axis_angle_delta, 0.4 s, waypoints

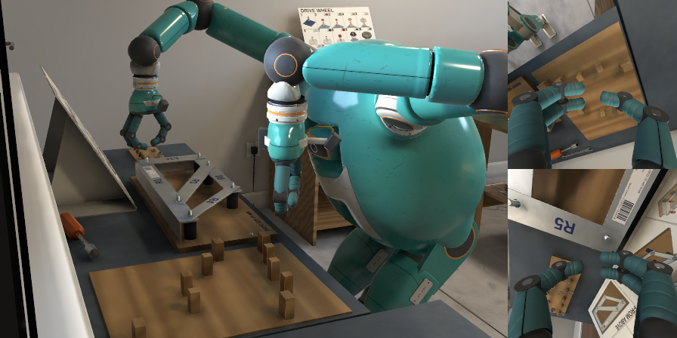R 502 -238 78, 1 0 -100, 92 40 1, 20, tips 0 -19 129, 12 18 131, -12 18 130. L 430 402 137, 0 -1 -100, 51 86 -1, 19, tips 0 19 129, 12 -18 131, -12 -17 130. Base. Camera 830 1262 504, -36 -88 -30, -93 37 1

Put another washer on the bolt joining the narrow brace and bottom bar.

right position: -0.6 -11.5 -0.5; rotation: 0.00 0.02 -1.00 9.4; thumb: 0.0 0.0 0.0; index: 0.0 0.1 0.0; middle: 0.0 0.0 0.0
left position: 0.0 0.0 0.0; gripper: 1.9; thumb: 0.0 0.0 0.0; index: 0.0 0.0 0.0; middle: 0.0 -0.1 0.0
base: 0.0 0.0 0.0
